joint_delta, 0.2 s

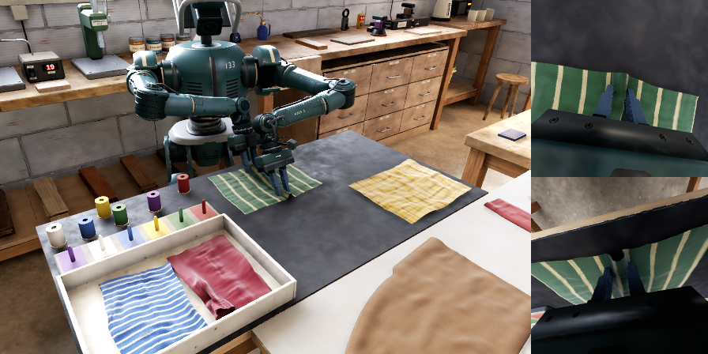R joints 94 0 -103 117 -114 79 -78, 318 84 16, 34 12 -93, -33 94 0, 24. L joints 87 35 -98 113 56 -86 -80, 482 136 16, 43 15 -89, 32 -95 0, 22. Torso joints 289. Base. Camera 1440 -224 651, -83 26 -50, 29 96 2

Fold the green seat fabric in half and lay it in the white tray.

R498499497499497498501490 L497502499498501505498494 B500500500
